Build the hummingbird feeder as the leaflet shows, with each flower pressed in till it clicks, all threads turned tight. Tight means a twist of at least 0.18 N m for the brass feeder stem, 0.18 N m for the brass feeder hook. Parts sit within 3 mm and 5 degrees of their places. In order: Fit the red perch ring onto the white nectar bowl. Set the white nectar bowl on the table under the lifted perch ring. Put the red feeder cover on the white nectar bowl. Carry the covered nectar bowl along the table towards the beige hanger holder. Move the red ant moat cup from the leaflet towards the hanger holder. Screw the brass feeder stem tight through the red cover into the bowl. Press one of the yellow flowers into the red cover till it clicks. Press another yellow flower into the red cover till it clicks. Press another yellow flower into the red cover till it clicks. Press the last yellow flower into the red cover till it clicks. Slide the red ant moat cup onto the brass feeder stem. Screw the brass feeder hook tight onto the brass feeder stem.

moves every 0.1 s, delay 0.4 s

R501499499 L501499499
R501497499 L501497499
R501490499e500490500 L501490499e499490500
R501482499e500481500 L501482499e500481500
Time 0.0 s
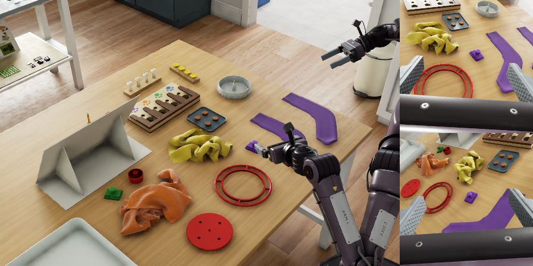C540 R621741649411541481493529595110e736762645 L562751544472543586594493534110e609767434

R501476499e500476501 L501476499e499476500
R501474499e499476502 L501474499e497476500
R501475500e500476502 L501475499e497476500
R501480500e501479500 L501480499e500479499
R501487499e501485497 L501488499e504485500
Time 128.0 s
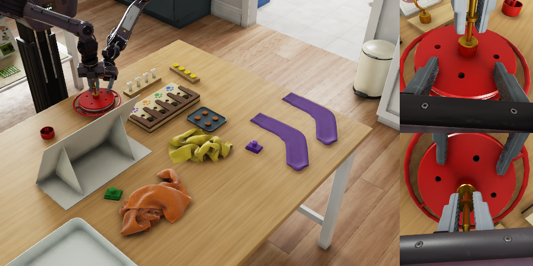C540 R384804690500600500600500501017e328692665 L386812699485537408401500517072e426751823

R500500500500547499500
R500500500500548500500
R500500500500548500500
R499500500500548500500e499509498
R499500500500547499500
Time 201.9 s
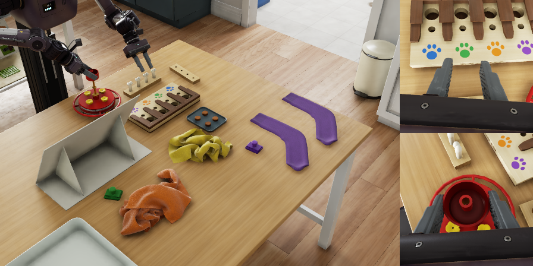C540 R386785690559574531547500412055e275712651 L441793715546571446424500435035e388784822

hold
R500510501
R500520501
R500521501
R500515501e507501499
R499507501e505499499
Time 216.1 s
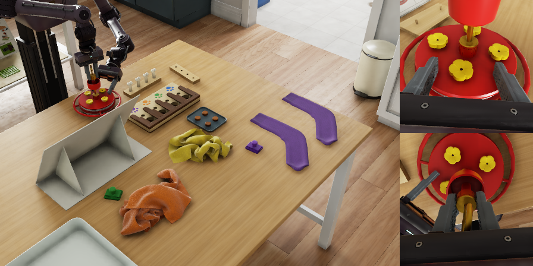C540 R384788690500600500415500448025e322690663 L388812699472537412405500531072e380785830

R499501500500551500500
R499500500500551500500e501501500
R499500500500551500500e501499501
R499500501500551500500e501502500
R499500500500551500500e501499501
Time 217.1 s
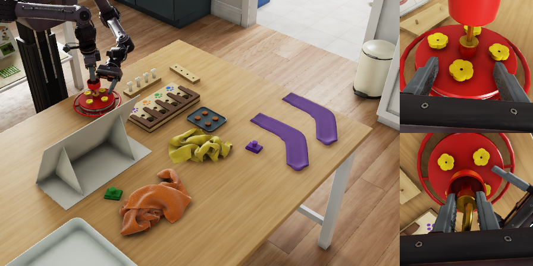C540 R384788690500600500482500598025e321693661 L388812699472537412405500531072e380785830

R499500501500529500500
R499500501500510500500
hold
hold
R499500501500500500527
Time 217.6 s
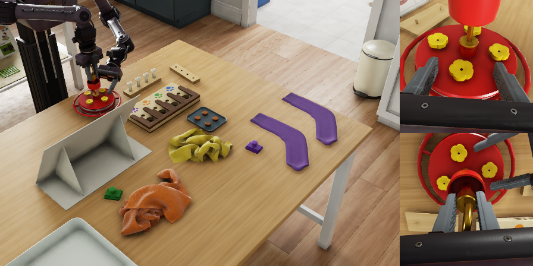C540 R384788690500600500566500575025e321695660 L388812699472537412405500531072e380785830

hold
hold
hold
hold
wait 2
R500500499
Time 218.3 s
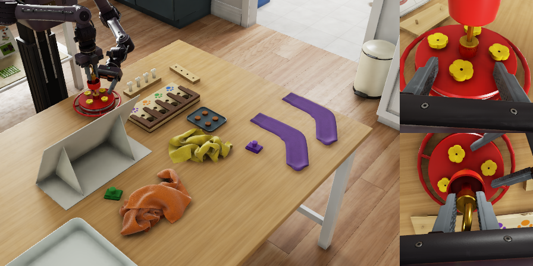C540 R384788690500600500569500572026e321695660 L388812699472537412405500531072e380785830

R500500499500487500500
R499500500500466500500
R499500500500452500500e502490504
R500499500500448500500
R500499500500447500500
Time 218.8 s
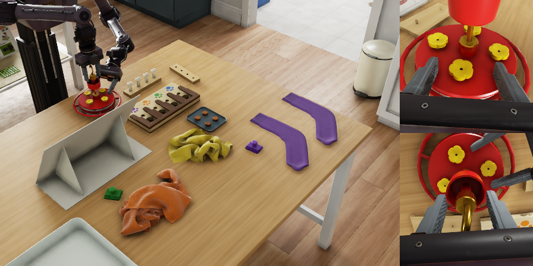C540 R384788690500600500567500574052e321695660 L388812699472537412405500531072e380785830

R500500500500447500500e503489506
R500500500500447500500
R499500500500448500500e502488507
R499500500500448500500
R500499500500447500500
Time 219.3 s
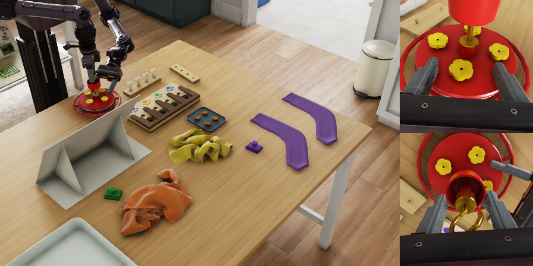C540 R384788690500600500482500598052e322691662 L388812699472537412405500531072e380785830

R500499499500447500500e503487508
R499500499500447500500
R499500500500448500500
R500500500500448500500e501497503
R500500500500447500500e500501500
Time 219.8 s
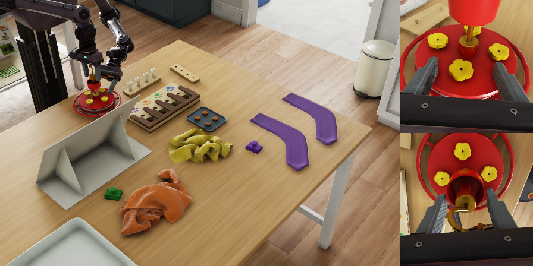C540 R384788690500600500407500537052e323685666 L388812699472537412405500531072e380786830

R499500500501447500500e500501499
R499500500501447500500e500499500
R499500499500447500500e501500500
R499500500500447500500e501501500
R500500500500448500500e500501500
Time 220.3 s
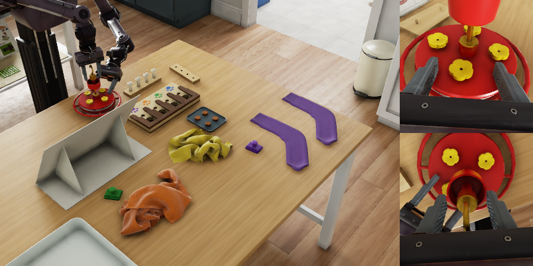C540 R384788690500600500419500441052e323681668 L388812699472537412405500531072e380786830

R500500500500448500500e500500500
R500499500500447500500e500500500
R499500500501447500500e500500500
R499500500501448500500e500500500
R500500499500448500500e501500500
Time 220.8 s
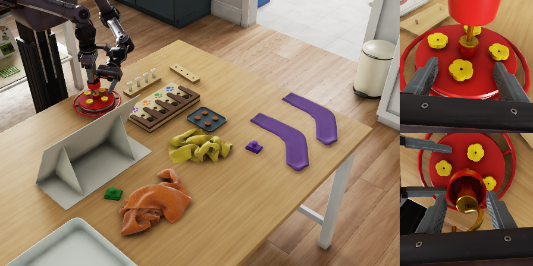C540 R384788690499600500506500400052e323680668 L388812699472537412405500531072e380786830

R500500500500447500500e501500500
R500500500500447500500e500503498
R499500500500447500500
R499500500501448500500
R500500500501448500500
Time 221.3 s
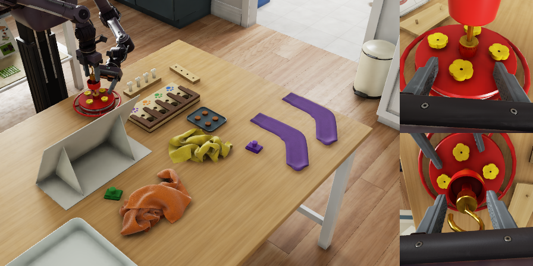C540 R384788690500600500588500452052e323680668 L388812699472537412405500531072e380785830

R500500500500459500500
R499499500500480500500
hold
hold
R500500499500501500460
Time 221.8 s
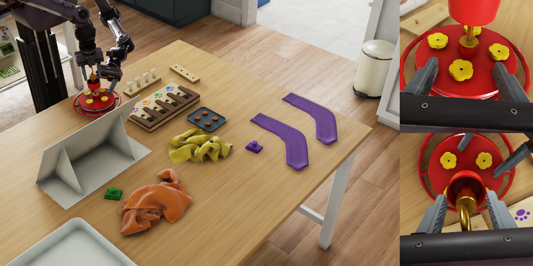C540 R384788690500600500589500546052e324678670 L388812699472537412405500531072e380785830

R500500499500501500460
R500500500500500500460
hold
hold
R499500500500500500460
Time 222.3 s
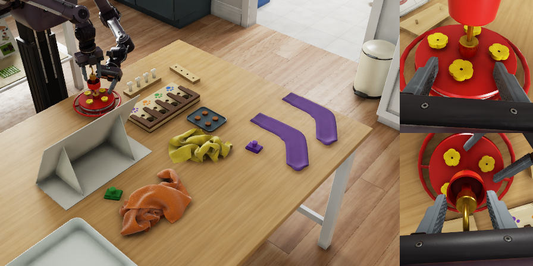C540 R384788690500600500584500555052e324676671 L388812699472537412405500531072e380785830

R499500500500500500473
hold
R499500500500512500500
R499500500500534500500
R500500500500548500500
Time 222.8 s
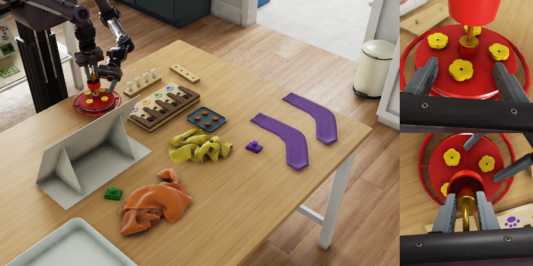C540 R384788690500600500584500555025e324676671 L388812699472537412405500531072e380785830

R499500500499552500500
R499500500499553500500
R499500500500553500500
R499500500500552500500
R499500500500552500500
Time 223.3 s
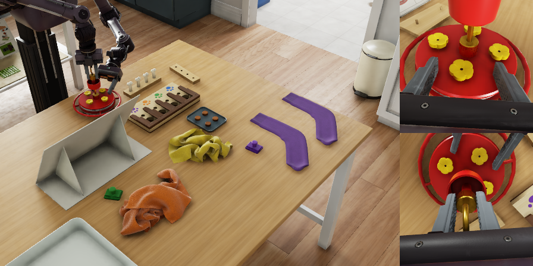C540 R384788690500600500600500505025e323680669 L388812699472537412405500531072e380785830

R499500500500553500500e500511495
R499500500500553500500
R499500500500553500500
R499500500500553500500
R499500500500553500500e501510497
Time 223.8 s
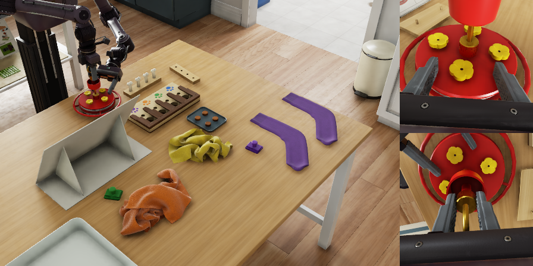C540 R384788690500600500557500418025e322687664 L388812699472537412405500531072e380785830

R499500501500553500500
R499500501500552500500e502501501
R499500501500553501500e503499502
R499500501500553501500e502497502
R499500501500553500500e501499501
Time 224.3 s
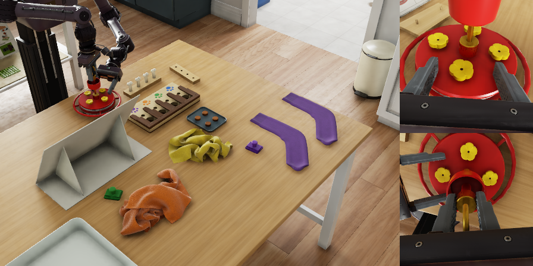C540 R384788690500600500461500408025e321693661 L388812699472537412405500531072e380785830

R499500501500552500500
R499500501500552500500e502500501
R499500501500553500500e502498502
R499500501500553500500e502500501
R500500501500553500500e502500501
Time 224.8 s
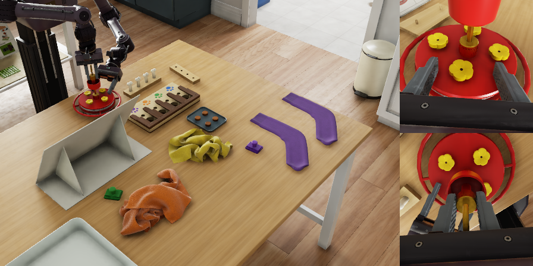C540 R384788690500600500401500484025e321693661 L388812699472537412405500531072e380785830

R500500501500553500500e502502500
R500500501500553500500e502500501
R500500500500552500500e501500501
R500500500500552500500e502501501
R500500500500553500500e501499501
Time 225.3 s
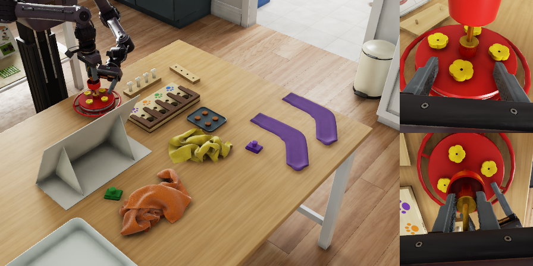C540 R384788690500600500434500575025e321693661 L388812699472537412405500531072e380785830

R500500500500553500500
R500500500500553500500e500508497
R500500500500541500500
R500500500500520500500
hold
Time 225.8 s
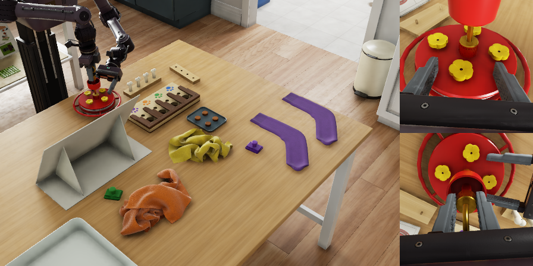C540 R384788690500600500528500596025e321693661 L388812699472537412405500531072e380785830

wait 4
R500501500
hold
hold
R500501500500500500527
hold
hold
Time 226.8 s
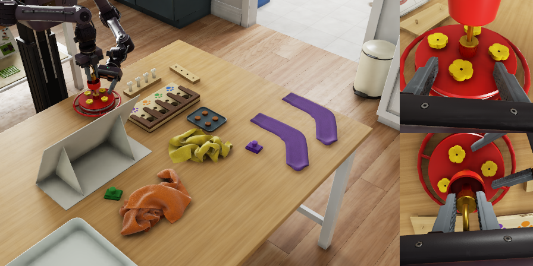C540 R384788690500600500569500572025e321696660 L388812699472537412405500531072e380785830

hold
hold
hold
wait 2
R500499499500488500500
R500500499500466500500
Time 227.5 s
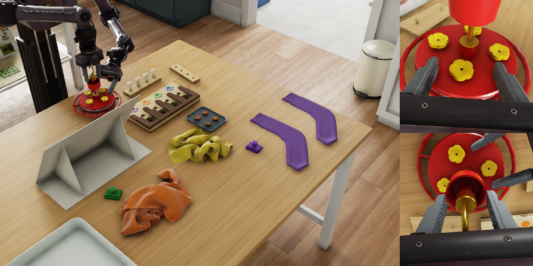C540 R384789690500600500569500572052e322696660 L388812699472537412405500531072e380785830

R500500500501452500500e502489505
R499500500500448500500
R499499500500447500500
R499500500500447500500e503489506
R500500500500448500500
R499500500500448500500
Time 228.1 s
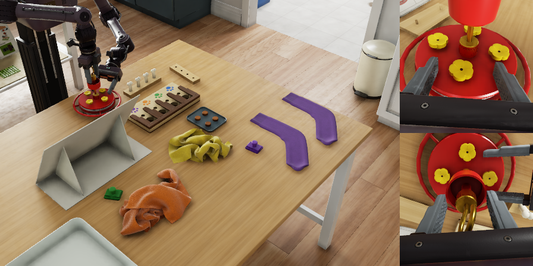C540 R385789690500600500522500597052e322694661 L388812699472537412405500531072e380785830

R499500500500447500500e503488507
R500500500500447500500
R500500500500448500500
R500500500500448500500e503488508
R499499499500447500500
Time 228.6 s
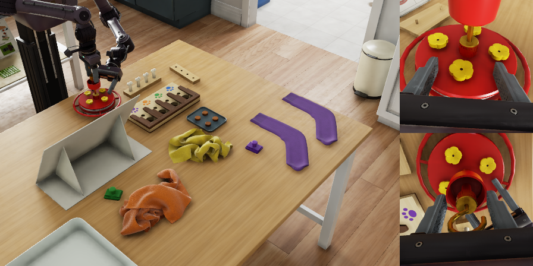C540 R384789690500600500429500571052e322688664 L388812699472537412405500531072e380786830

R499499500500447500500e501496503
R499500500500448500500e500502499
R499501499501448500500e500502499
R500500500501447500500e501501500
R500500500500447500500e501501500
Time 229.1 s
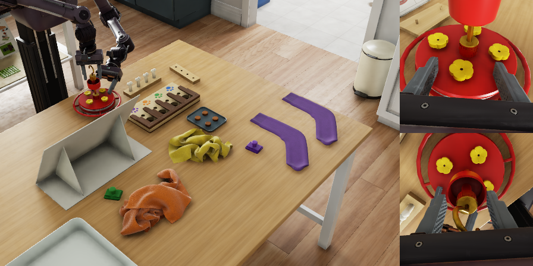C540 R385788690500600500403500478052e324681668 L388812699472537412405500531072e380785830

R500500500500447500500e501500500
R500500500500447500500e500500500
R499500500500448500500e500500500
R499500500500448500500e500500500
R500500499501447500500e500500500
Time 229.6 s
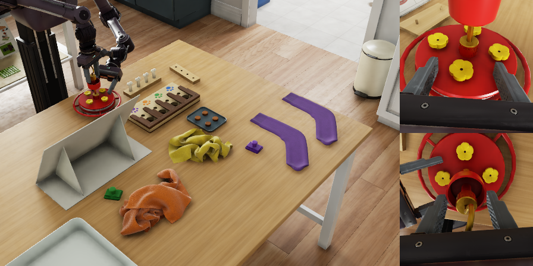C540 R384789690499600500467500406052e324681668 L388812699472537412405500531072e380785830

R500500500501447500500e500500500
R499500500500447500500e500500500
R499500500500447500500e500500500
R499500500500448500500e500500500
R500499500500448500500e501500500
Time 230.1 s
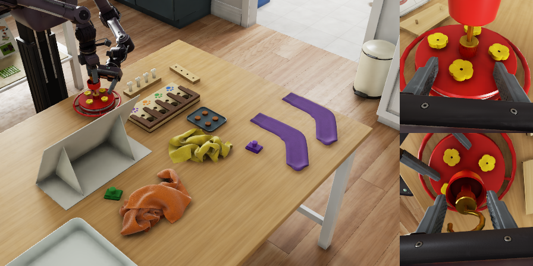C540 R385789690500600500562500422052e324681668 L388812699472537412405500531072e380785830

R500500500501447500500
R500500500501447500500
R499500500500459500500
R499500500500481500500
hold
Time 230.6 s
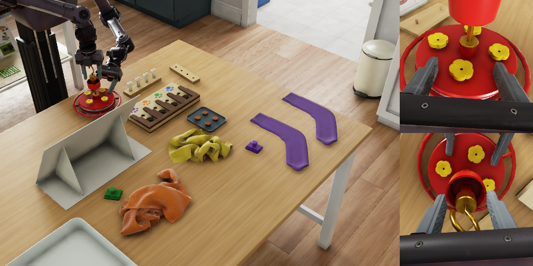C540 R385789690500600500599500510052e324681668 L388812699472537412405500531072e380785830

hold
R500499499500500500460
R500499500500500500460
R499500500500500500460
R499500500500500500460
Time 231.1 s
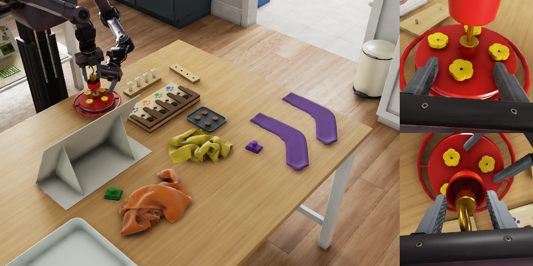C540 R384789690500600500584500555052e324678670 L388812699472537412405500531072e380785830

R499500500500500500466
R500500500
R500500500500512500500
R500500500500534500500
R500500500500548500500
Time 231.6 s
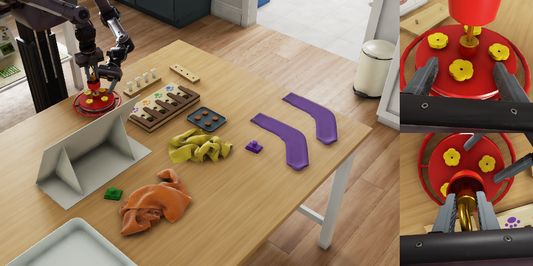C540 R384789690500600500584500555025e324678670 L388812699472537412405500531072e380785830

R500500500500552500500
R500500500499553500500
R500500500499553500500e500511494
R500500500500553500500
R500500500500553500500
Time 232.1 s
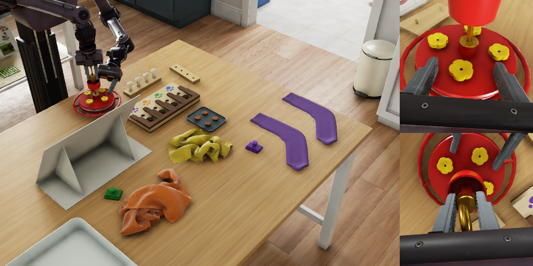C540 R384789690500600500600500505025e323681668 L388812699472537412405500531072e380785830

R500500500500553500500
R500500500500553500500e500510496
R500500500500552500500
R500500500500553500500
R500500500500553500500
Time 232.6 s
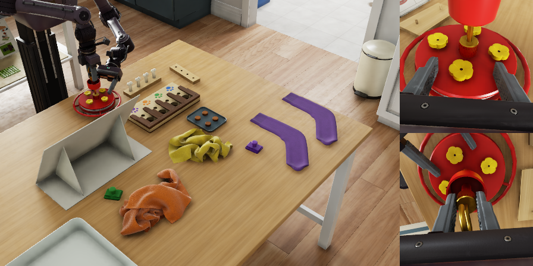C540 R384789690500600500557500418025e322688664 L388812699472537412405500531072e380785830

R500500500500553500500e501505499
R500500500500552500500e502498502
R500500500500552500500
R500500500500553500500e502499502
R500500500500553500500
